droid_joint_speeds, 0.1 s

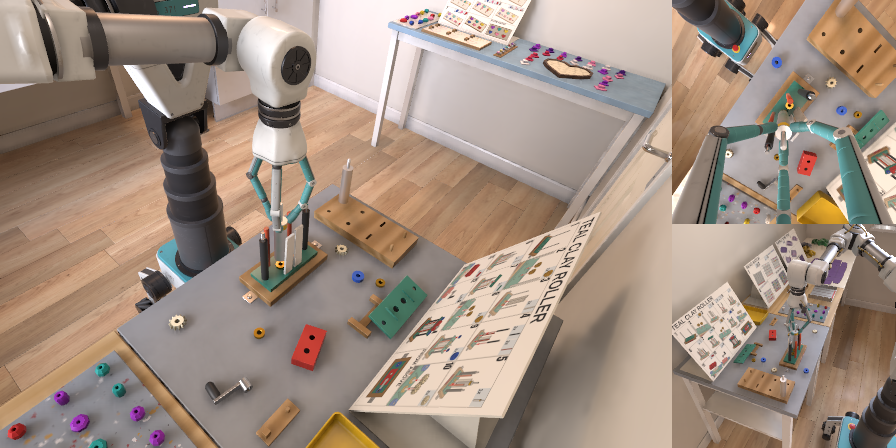R joints 115 41 -104 129 102 -80 76, 471 -97 154, 0 0 -100, 99 14 1, 20, tips 0 -17 199, 14 8 199, -14 8 199. Torso joints 308. Base. Camera 835 -450 637, -41 60 -69, 76 64 10

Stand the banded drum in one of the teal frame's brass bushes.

[0.00, 0.00, 0.00, 0.00, 0.00, 0.00, 0.00, 0.97, 0.000, 0.000, 0.000, 0.000, 0.000, 0.000, 0.000, 0.000, 0.000, 0.000, 0.000, 0.000, 0.00]
